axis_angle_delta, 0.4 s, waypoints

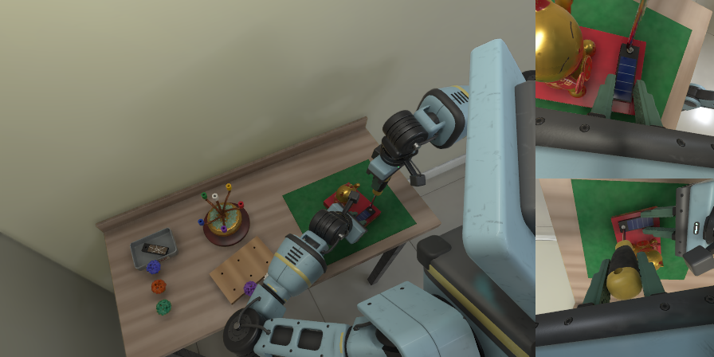R 429 37 981, 4 1 -100, -28 96 0, 33. L 411 90 826, 19 -65 -73, -96 -26 -2, 25. Base. Camera 86 445 1769, 51 -15 -84, -38 -92 -7

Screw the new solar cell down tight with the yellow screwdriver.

right position: 0.0 0.0 0.0; rotation: 0.00 -0.01 1.00 51.1; gripper: 1.5
left position: 0.0 0.0 0.0; rotation: 0.69 0.72 0.05 0.2; gripper: 1.9
base: 0.0 0.0 0.0
